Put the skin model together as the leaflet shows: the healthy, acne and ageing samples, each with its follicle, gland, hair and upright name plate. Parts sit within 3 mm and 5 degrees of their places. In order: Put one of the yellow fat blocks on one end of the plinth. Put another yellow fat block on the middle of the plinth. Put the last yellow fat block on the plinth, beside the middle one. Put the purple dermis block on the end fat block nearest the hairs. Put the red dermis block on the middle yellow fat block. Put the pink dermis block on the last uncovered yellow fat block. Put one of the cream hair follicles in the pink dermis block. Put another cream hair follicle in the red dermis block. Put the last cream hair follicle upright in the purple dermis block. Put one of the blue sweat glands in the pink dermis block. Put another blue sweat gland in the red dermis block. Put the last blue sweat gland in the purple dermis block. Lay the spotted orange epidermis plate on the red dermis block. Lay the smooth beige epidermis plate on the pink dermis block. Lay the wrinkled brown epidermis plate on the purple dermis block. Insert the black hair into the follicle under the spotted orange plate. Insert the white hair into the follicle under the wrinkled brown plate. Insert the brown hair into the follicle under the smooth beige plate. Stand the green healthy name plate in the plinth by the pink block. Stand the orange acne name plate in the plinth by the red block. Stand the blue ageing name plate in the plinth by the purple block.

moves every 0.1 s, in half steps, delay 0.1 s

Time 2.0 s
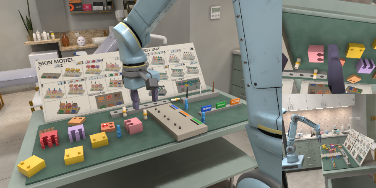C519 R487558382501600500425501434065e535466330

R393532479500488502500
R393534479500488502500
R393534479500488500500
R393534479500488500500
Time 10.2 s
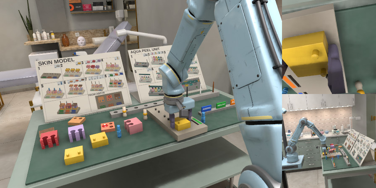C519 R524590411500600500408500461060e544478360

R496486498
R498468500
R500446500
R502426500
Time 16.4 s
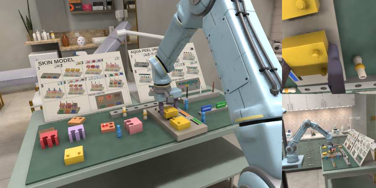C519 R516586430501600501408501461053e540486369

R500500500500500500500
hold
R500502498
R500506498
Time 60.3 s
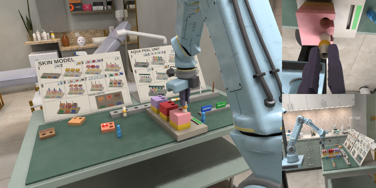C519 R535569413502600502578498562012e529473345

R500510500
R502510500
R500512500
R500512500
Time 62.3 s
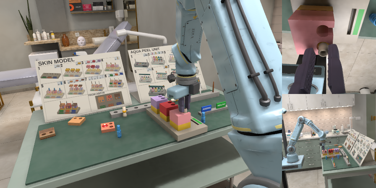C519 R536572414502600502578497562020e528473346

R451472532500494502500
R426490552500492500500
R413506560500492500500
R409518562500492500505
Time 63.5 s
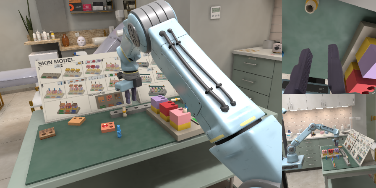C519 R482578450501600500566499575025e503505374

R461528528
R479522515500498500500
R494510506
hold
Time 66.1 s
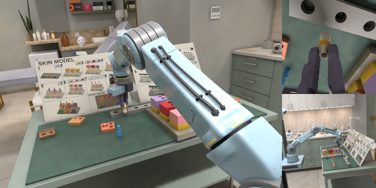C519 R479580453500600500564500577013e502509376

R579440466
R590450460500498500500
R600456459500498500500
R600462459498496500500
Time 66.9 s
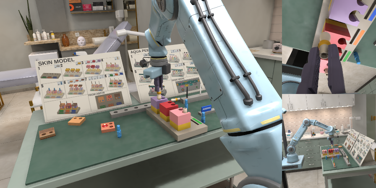C519 R519561435500600501560499580013e523482358

R555514477498498500500
R531526489500498500500
R510520498
R504508498
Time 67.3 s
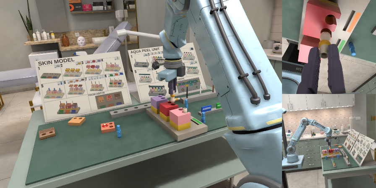C519 R527565432500600500560500580013e526480357

hold
hold
hold
R498502500
R498506500
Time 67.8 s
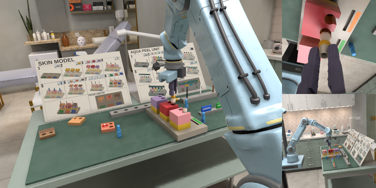C519 R527565432500600501560500580013e526480357

R500510500
R500510500
R500512500
R500512500
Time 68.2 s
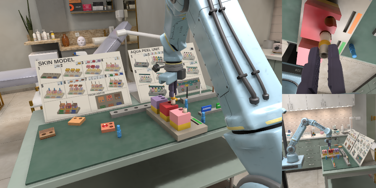C519 R527567432500600501560500580013e526481358

R500512500
R500510498
R500510498
R500510500
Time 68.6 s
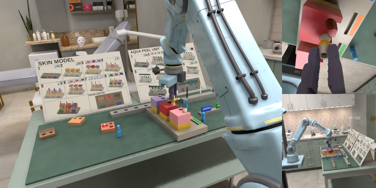C519 R527570432500600501560500580013e525481359

R500512502
R500512500e504502508
R500510500e506502506
R500510500
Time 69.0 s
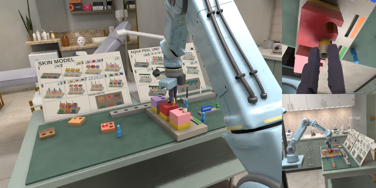C519 R527572432500600501560500580013e526482360

R500512500
R500512500
R500512500
R500510500
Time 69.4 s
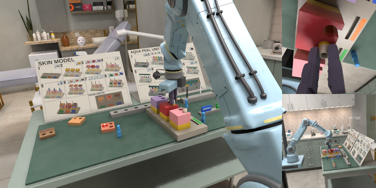C519 R527575432500600501560500580013e526483361

R500506500
hold
hold
R500502500500500500510
R500502500500500500507
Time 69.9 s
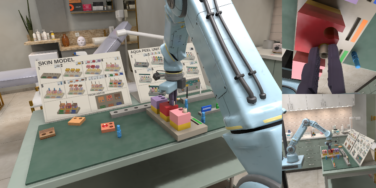C519 R527576432500600501560500580013e526483361

hold
hold
R500498502
R502496504
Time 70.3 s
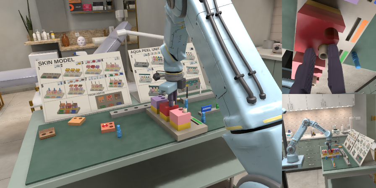C519 R527576432500600501560500580020e526483361

R502486502
R502468500498498498500
R503464520496488494500
R507480558493470488500
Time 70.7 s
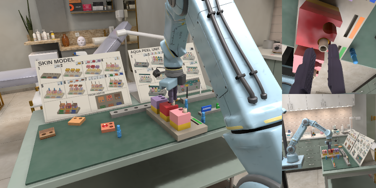C519 R528570434502600499557500582020e526483361

R510506588491458482500
R511526600489452480500
R513536606491450478509
R513540611495448476500
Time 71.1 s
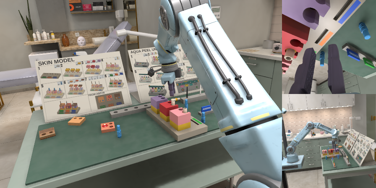C519 R531574454517598495525501597023e524499379

R513536606499450478500
R513534598501454480500
R510532592501458480500
R508530580503462482500
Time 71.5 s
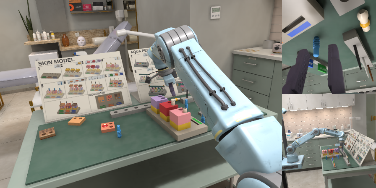C519 R533581476533595502491501600029e523522393

R507530570503468486500
R507528560503472488500
R504532544504480490500
R503526526504488494500
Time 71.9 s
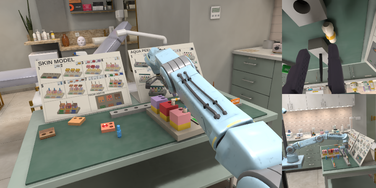C519 R534587488540591511471501596029e526542401

R501514514
hold
hold
R500518500
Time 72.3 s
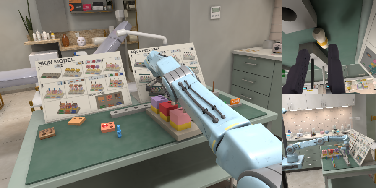C519 R535589489540591513469500595029e527546402

R500536500500500498500
R500538498
R500526496
R500512496
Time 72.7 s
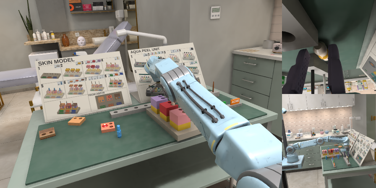C519 R535596489541590513469501595029e525545402

hold
hold
R500500500500500500481
hold
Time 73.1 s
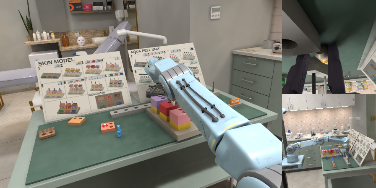C519 R535596489541590513469501595029e525545401

hold
hold
hold
hold
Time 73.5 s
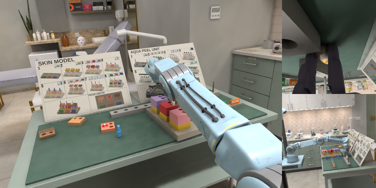C519 R535596489541590513469501595016e525545401

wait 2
R500478500
R498456498
R489434488
R477424479
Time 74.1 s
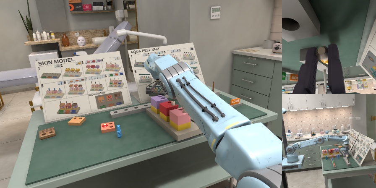C519 R534588488541590513469501595016e524540400

R458422460500508500500
R445432443500522500500
R431448429500546500500
R426464421500568500500
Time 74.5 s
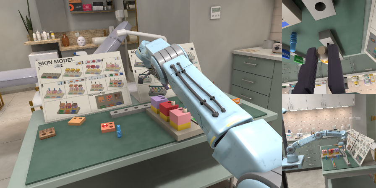C519 R522573477543590506486500599016e516527393

R422482418498578500500
R420492416498578502500
R418506416500580500500
R418522418500582500500
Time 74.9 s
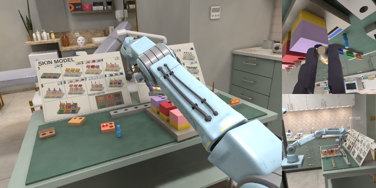C519 R505571459539591482543499590016e506526389

R427548427498580502500
R437570439498578502500
R456582458500572500500
R471582475500562500500
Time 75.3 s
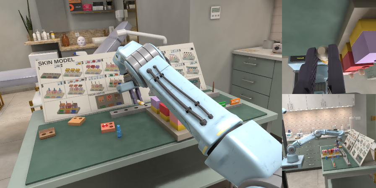C519 R491584446523591464585499553016e499527385

R488566491500540502500
R496548496500522502500
R498524498e502504502
R500508500500502500500e504500502
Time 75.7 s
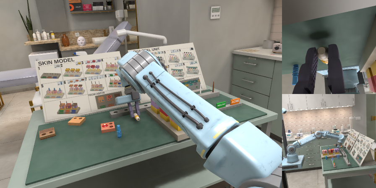C519 R490595444514591460594500534016e498531386

Re504498500
R500500500
hold
hold
R500502500498498500500
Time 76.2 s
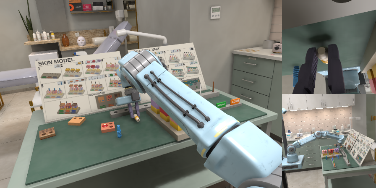C519 R490595444514591460594500534016e499530386

R500504500496498498500
R500506500496498498500
R498506500
R500506500
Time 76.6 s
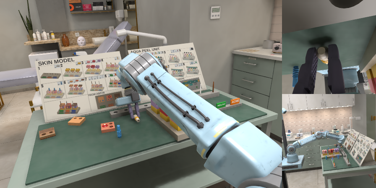C519 R489595444515590458593500535016e499533388

R500508500
hold
hold
R500500500500500500510
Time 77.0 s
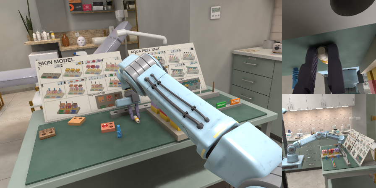C519 R489596444516590458593500535016e499533388

R500500500500500500508
hold
hold
hold
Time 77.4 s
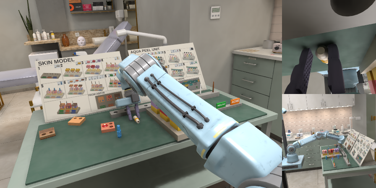C519 R489596444516590458593500535024e499533388

R502500502
R504494502
R504480502
R500464500502500500500
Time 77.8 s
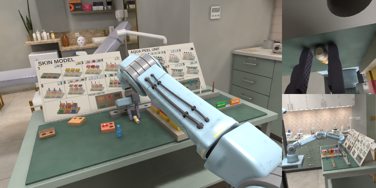C519 R490595445516590458594500535024e499532388

R500462500512500503500
R498466500524500509500
R500480496533500512500e473424441
R502492494539500514500e461430430
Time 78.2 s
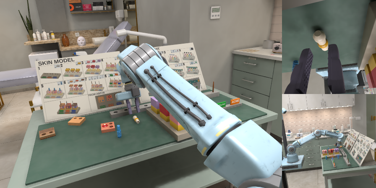C519 R490588445512595470593500536024e496520380

R502498492541502516500e454444426
R504498492541502516500e454456426
R502500492545500516500e456458424
R502500492549500518500e473452429
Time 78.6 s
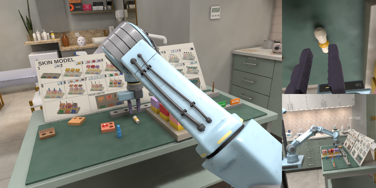C519 R490588443500600499594500535024e487509364

R504500492547500518500
R504500494539500514500
R502500494535500512500
R500500494533500510500
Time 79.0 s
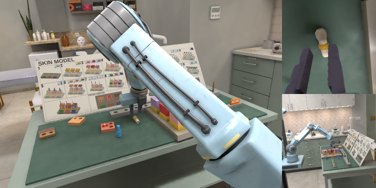C519 R491588441488594531594500535024e487499354

R502500494533500510500
R502498494526502509500
R504498496520502507500
R500500496518500507500e514488495
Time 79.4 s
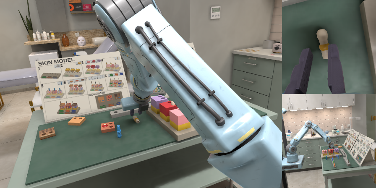C519 R491588440482584551594499534024e494492351

R502502496516500507500
R502500496516500505500
R502500498518500505500e451526478
R500500498518502507500
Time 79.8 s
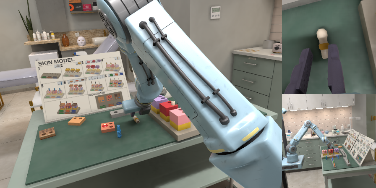C519 R492588439479577561594499534024e490494348

R500500496520502507500e439542477
R504502494531500511500
R502504492543500516500
R504502494535502512500
